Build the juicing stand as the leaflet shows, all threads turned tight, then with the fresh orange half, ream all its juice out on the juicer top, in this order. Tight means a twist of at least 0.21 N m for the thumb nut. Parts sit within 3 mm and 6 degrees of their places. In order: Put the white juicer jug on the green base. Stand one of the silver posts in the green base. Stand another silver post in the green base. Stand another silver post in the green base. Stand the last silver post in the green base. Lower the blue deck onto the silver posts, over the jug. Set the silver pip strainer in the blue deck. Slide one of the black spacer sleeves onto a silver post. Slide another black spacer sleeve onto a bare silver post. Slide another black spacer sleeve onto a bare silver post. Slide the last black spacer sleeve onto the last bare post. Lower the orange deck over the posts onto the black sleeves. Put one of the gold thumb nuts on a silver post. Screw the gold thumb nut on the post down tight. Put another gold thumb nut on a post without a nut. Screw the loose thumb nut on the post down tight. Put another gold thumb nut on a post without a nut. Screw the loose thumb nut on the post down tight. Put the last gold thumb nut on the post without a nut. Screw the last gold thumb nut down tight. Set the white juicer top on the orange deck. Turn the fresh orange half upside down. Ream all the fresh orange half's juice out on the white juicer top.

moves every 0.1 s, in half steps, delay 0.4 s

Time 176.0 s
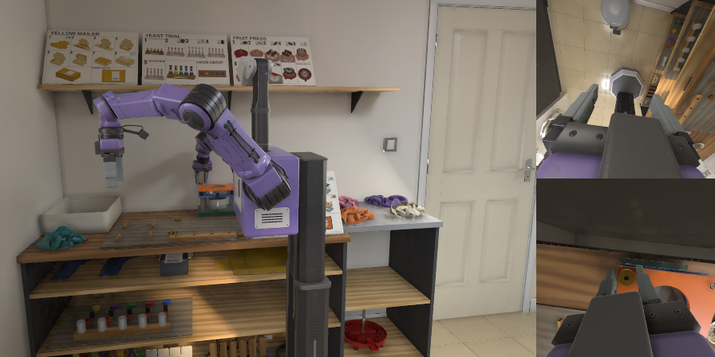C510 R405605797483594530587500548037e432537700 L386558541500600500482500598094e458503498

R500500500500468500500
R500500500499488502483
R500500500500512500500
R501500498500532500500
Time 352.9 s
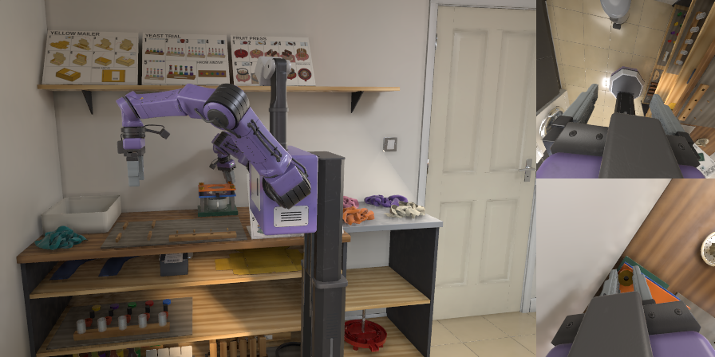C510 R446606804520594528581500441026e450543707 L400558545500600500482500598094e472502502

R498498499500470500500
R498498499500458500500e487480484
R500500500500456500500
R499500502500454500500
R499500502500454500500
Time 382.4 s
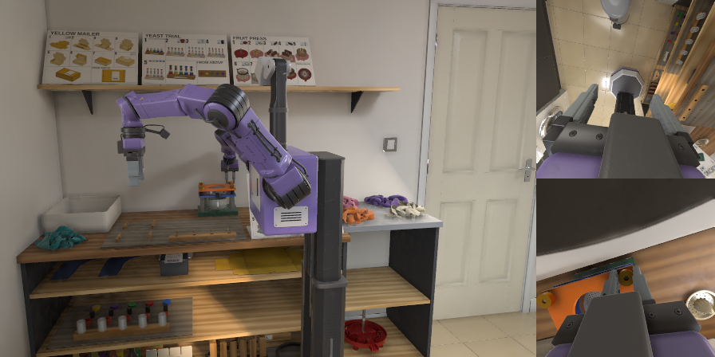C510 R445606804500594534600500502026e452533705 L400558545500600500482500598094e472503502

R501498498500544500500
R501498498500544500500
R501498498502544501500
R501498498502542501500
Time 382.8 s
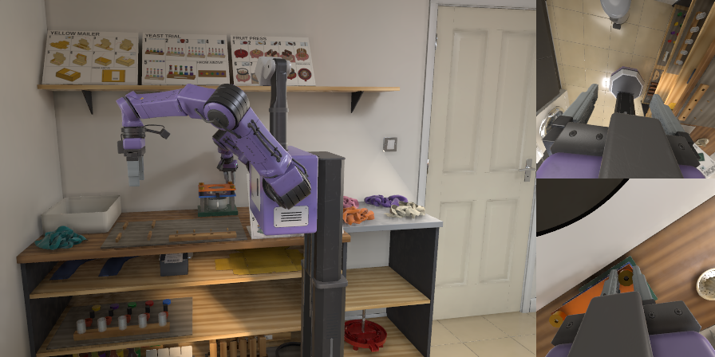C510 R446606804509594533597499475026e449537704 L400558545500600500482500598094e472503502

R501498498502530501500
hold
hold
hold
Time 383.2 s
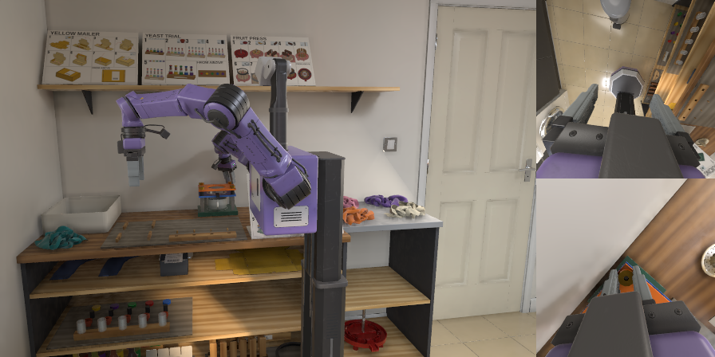C510 R446606804518594529586499450026e450541706 L400558545500600500482500598094e472503502

hold
R498498499500484500511
R498498499500468500500
R498498499500456500500
R500500500500452500500e491476485
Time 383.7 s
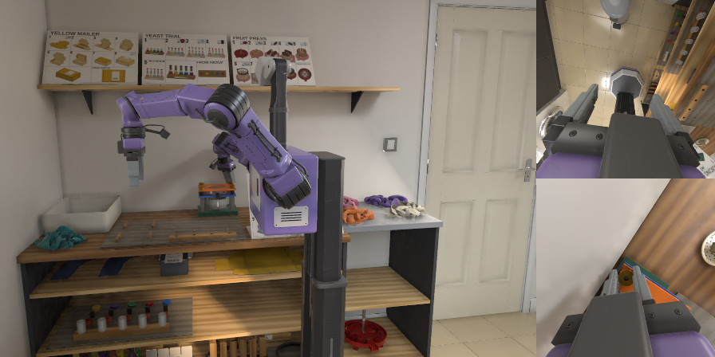C510 R446606804520594528581500441026e450543707 L400558545500600500482500598094e472503502

R497500501500452500500
R499500502500452500500
R497498501500452500500
R500498500500452500500
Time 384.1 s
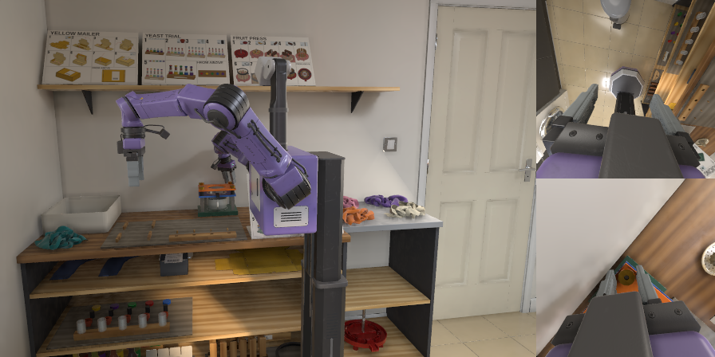C510 R446606804516594530589499454037e449540706 L400558545500600500482500598094e472503502

R499500497500452500500
R499500497500452500500
R498500499500454500500
R500500500500454500500
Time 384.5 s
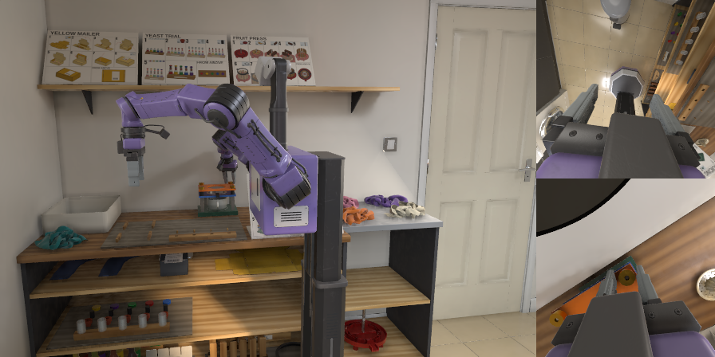C510 R445606804508594533598499479037e449536704 L400558545500600500482500598094e472503502

R500500500500452500500
R498500499500452500500
R498500499500452500500
R498500499500452500500
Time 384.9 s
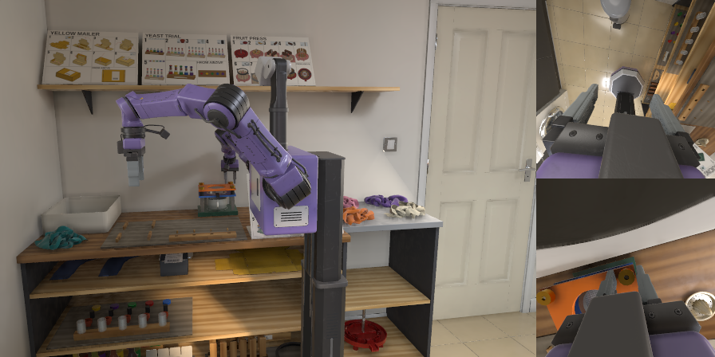C510 R445606804496594534599500512037e453532705 L400558545500600500482500598094e472503502

R499500497500452500500e524502514
R499500497500452500500
R498498499500454500500
R498498499500454500500
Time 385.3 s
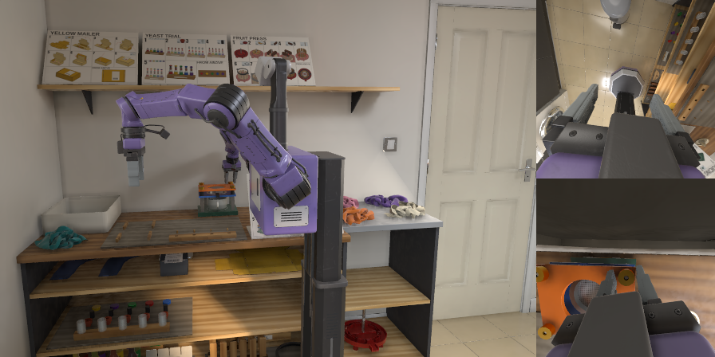C510 R445606804487594532591499540037e458530707 L400558545500600500482500598094e472503502

R498500499500454500500
R499500497499454502500
R501500498499468502500e513516512
R501500498500486500483
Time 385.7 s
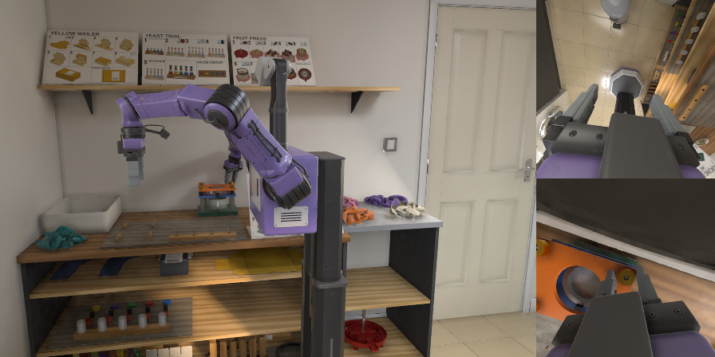C510 R445606804478594526576499565037e462530709 L400558545500600500482500598094e472503502

R500500500500510500500
R500500500500528500500
R499500502500540500500
R499500502500540500500
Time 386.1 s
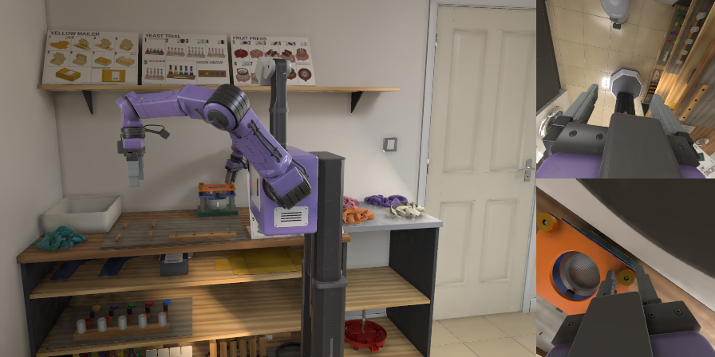C510 R444606804471594519556500583037e467533712 L400558545500600500482500598094e472503502

R499500502500530500500
hold
hold
R500500500
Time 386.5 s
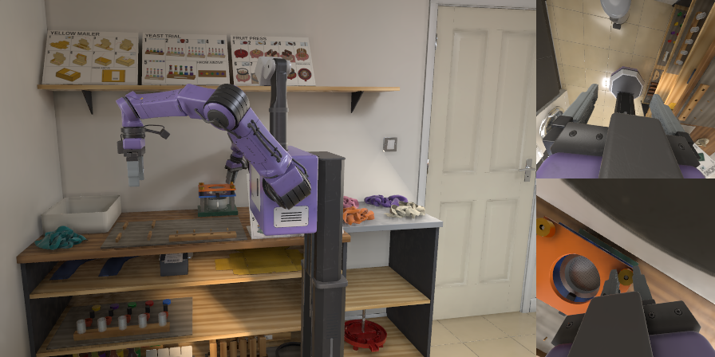C510 R445606804474594522565500576026e464532711 L400558545500600500482500598094e472503502

hold
hold
R500500500500516500500
R500500500500532500500
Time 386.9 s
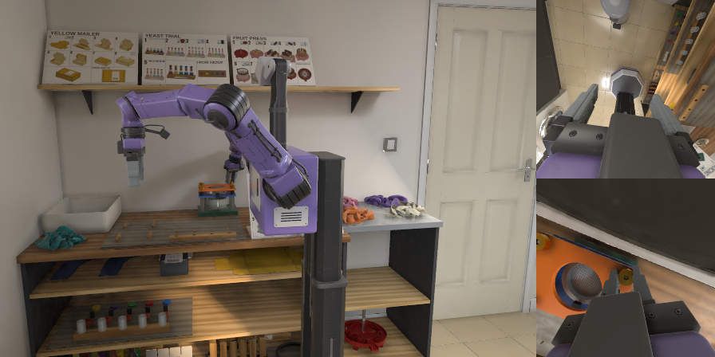C510 R445606804477594525574500567026e462531710 L401558545500600500482500598094e472503502

R502500501500544500500
R502500501500544500500
R500500500500532500500
hold
hold
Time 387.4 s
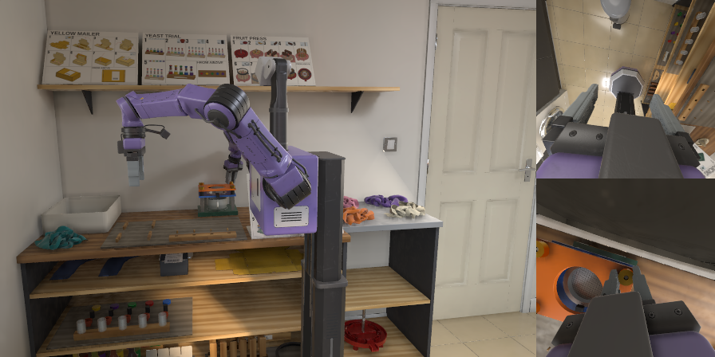C510 R445606804480594528581500559026e461530709 L401558545500600500482500598094e472503502

hold
hold
R500498500500516500500
R500498500500526500500
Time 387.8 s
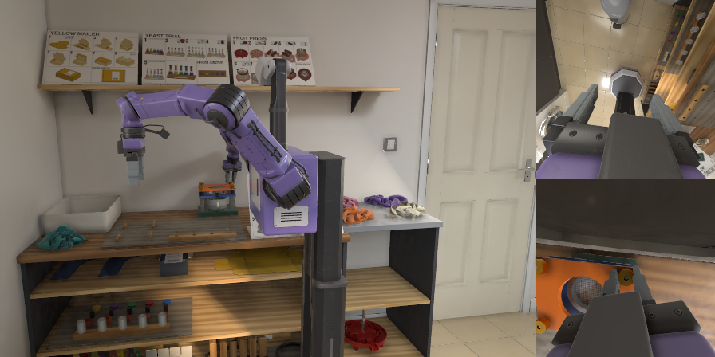C510 R445606804485594531589499545026e457530707 L400558545500600500482500598094e472503502

R500498500500526500500
R501498498500514500504
hold
hold
hold
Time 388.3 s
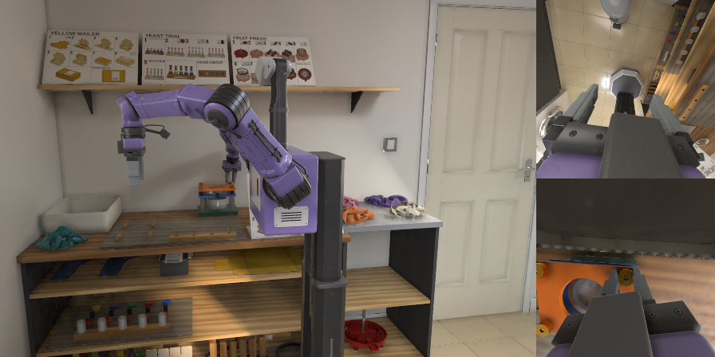C510 R445606804487594531591499541027e456531706 L401558545500600500482500598094e472503502

hold
R501498498499502502490
hold
R501498498500506500500
R501498498500514500500
R501498498500516500500
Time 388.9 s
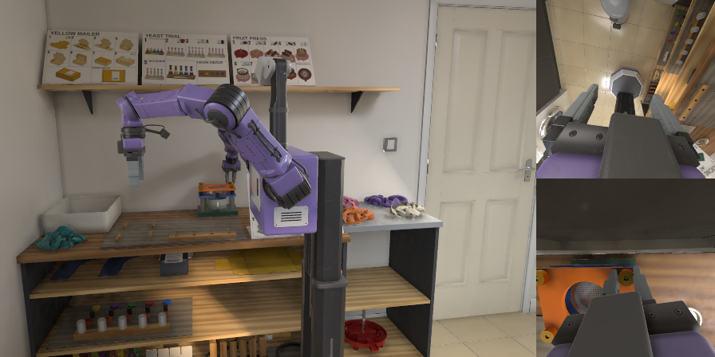C510 R445606804489594532594499533027e455531706 L400558545500600500482500598094e472503502

hold
hold
hold
hold
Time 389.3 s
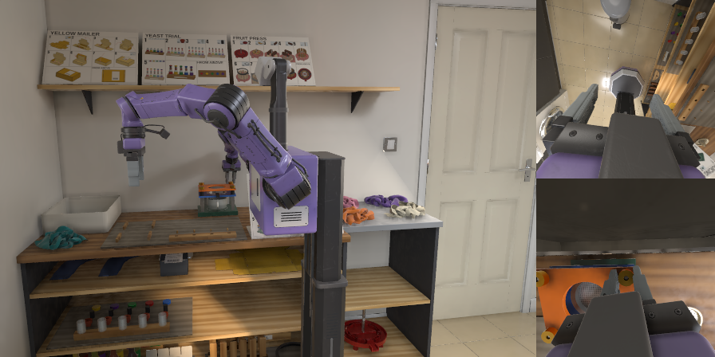C510 R445606804490594533595499531027e455531706 L400558545500600500482500598094e472503502

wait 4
R501498498500504500510
hold
hold
hold
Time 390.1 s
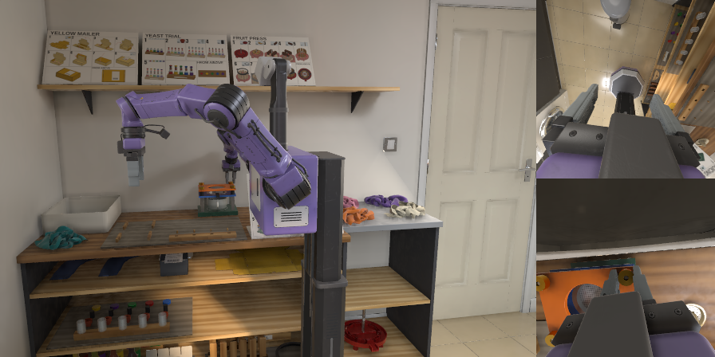C510 R445606804491594533596499527027e454531705 L400558545500600500482500598094e472503502

R503486499
R504464500
R525450486497500501500
R557452467492502499500
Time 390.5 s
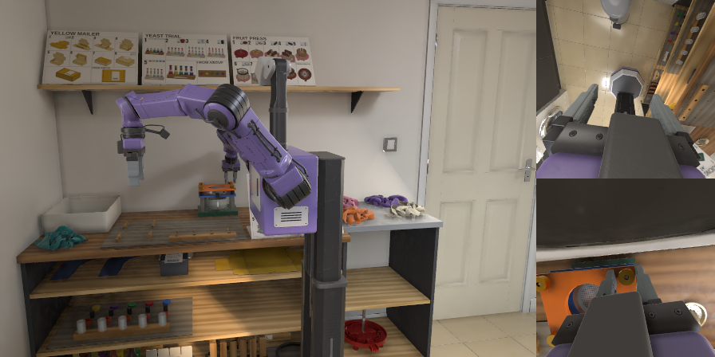C510 R445606804492594533597499526037e454531705 L400558545500600500482500598094e472503502

R590474448488502497493e510450476
R609502439488502497500e511456479
R614530437488502497500
R612546438486504497500
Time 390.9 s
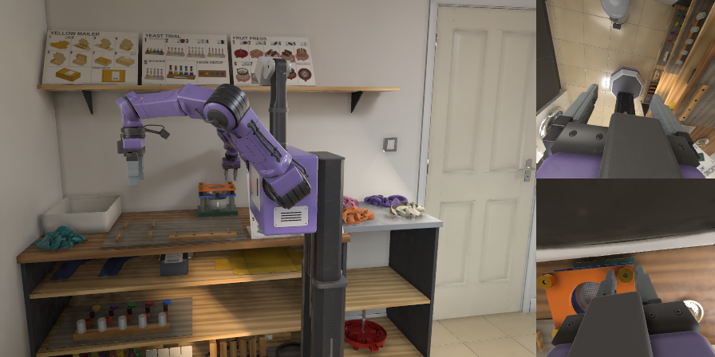C510 R446603804492594533597499525037e455529704 L400558545500600500482500598094e472503502

R610554437484504496496
R612558438484504496500
R613558436483504495500
R610556437483504495500
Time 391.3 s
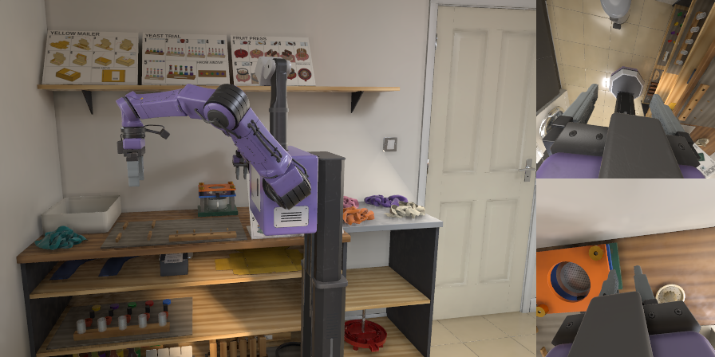C510 R463600794493596527597500524030e457520701 L400558545500600500482500598094e472503502

R610556437483504495493e516522524
R610558437483504495500e510534528
R607556438484504496500e511540531
R604554441484504496500e511546532
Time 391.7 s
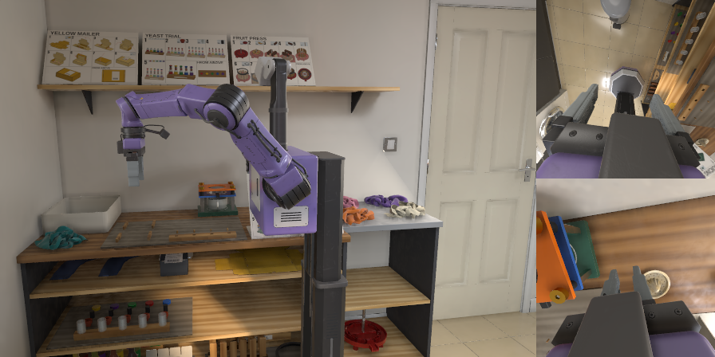C510 R480608785495598519597500522026e461518702 L400558545500600500482500598094e472503502

R590546448486502497500e514544529
R570536460488502497500
R545522473
R523510486
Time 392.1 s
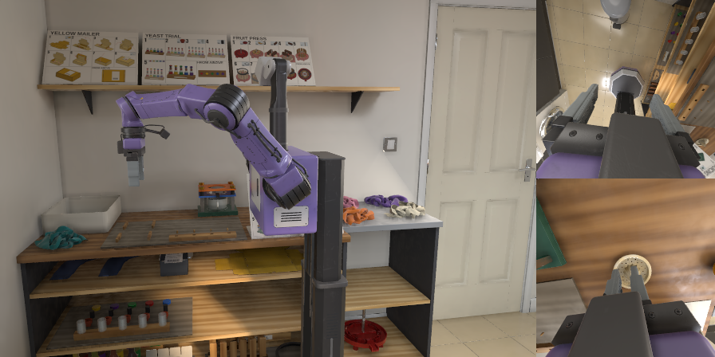C510 R500619773498600509598500520019e464523706 L400558545500600500482500598094e472503502

hold
hold
hold
hold
